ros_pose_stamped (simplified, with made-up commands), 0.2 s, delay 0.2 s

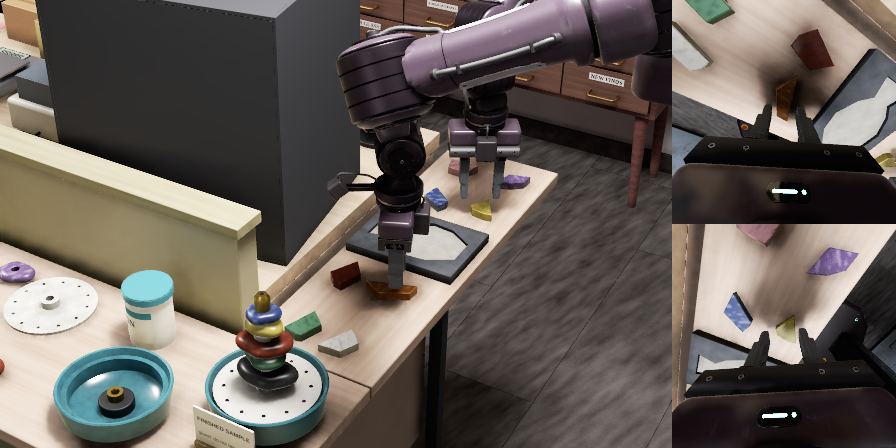R 414 -149 45, 0 0 -100, -87 -50 0, 41. L 427 121 44, 0 0 -100, 38 -92 0, 34. Base. Camera -179 1319 1007, 43 -72 -55, -86 -50 -1
right_pose: {position: {x: 0.4140, y: -0.1488, z: 0.0453}, orientation: {x: -0.865, y: 0.501, z: 0.000, w: 0.002}}
right_gripper: {position: 0.0413}
left_pose: {position: {x: 0.4268, y: 0.1207, z: 0.0443}, orientation: {x: 0.981, y: 0.194, z: -0.001, w: 0.001}}
left_gripper: {position: 0.0340}
base: {forward: 0.0000, left: 0.0000, turn_left: 0.000}

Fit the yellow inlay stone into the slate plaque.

right_pose: {position: {x: 0.4141, y: -0.1494, z: 0.0447}, orientation: {x: -0.865, y: 0.501, z: 0.001, w: 0.001}}
left_pose: {position: {x: 0.4270, y: 0.1206, z: 0.0444}, orientation: {x: 0.981, y: 0.194, z: -0.002, w: 0.000}}
base: {forward: 0.0001, left: 0.0000, turn_left: 0.000}
